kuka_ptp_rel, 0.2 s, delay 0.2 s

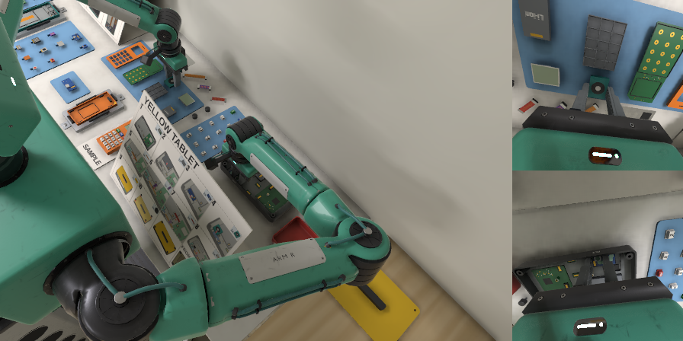R joints 82 27 -103 110 77 -77 85, 483 -57 22, -1 -1 -100, 0 100 -1, 20. L joints 91 59 -114 103 85 -68 46, 549 353 19, 0 0 -100, -1 100 0, 33. Torso joints 615. Base. Camera 114 -391 948, 40 30 -87, 74 -66 11

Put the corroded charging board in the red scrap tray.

R: PTP_REL {A1 -0.04, A2 -0.13, A3 0.01, A4 -0.15, A5 0.00, A6 0.00, A7 -0.02}
R: GRIP(0.0)
L: GRIP(0.0)
